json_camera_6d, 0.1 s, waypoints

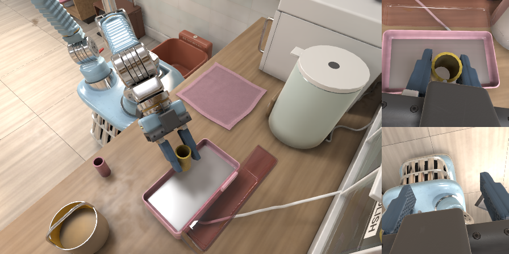R -769 -289 841, 0 58 81, -77 -52 37, 94. L -11 72 511, 45 88 17, -81 48 -34, 37. Camera 577, 0 -58 -81
{"right": {"position": [-0.769, -0.289, 0.841], "rotation": [-0.639, 0.625, -0.449, -0.770, -0.521, 0.369], "gripper": 0.094}, "left": {"position": [-0.011, 0.072, 0.511], "rotation": [0.382, -0.012, -0.924, -0.807, 0.484, -0.339], "gripper": 0.037}}

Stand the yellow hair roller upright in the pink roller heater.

{"right": {"position": [-0.769, -0.289, 0.841], "rotation": [-0.639, 0.625, -0.449, -0.770, -0.521, 0.369], "gripper": 0.094}, "left": {"position": [0.007, 0.111, 0.528], "rotation": [0.406, -0.039, -0.913, -0.775, 0.515, -0.367], "gripper": 0.035}}
